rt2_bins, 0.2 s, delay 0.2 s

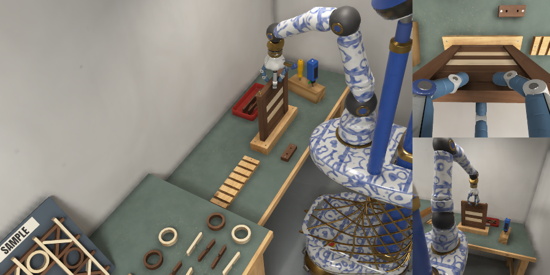R 452 -56 308, 8 -2 -100, 51 86 2, 44, tips 0 -30 146, 25 14 146, -28 16 147. Base. Camera -239 1208 1395, 49 -53 -69, -82 -55 -15

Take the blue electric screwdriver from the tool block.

0 128 128 140 128 128 128 173 128 128 128 128 128 128 128 128 128 128 128 128
